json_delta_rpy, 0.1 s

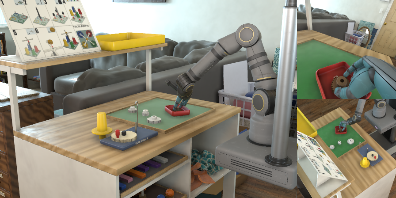R 507 -9 36, 53 3 -85, 6 -100 0, 19, tips 13 18 104, 13 61 105, 5 37 61. Camera -534 1330 533, 65 -71 -26, -74 -67 -1

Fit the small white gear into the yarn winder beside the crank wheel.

{"arm": {"position": {"x": -0.1, "y": 0.2, "z": 1.4}, "grip": 0.29, "thumb": {"thumb_x": -0.1, "thumb_y": -2.4, "thumb_z": 0.0}, "index": {"index_x": 0.0, "index_y": 2.4, "index_z": 0.0}}}
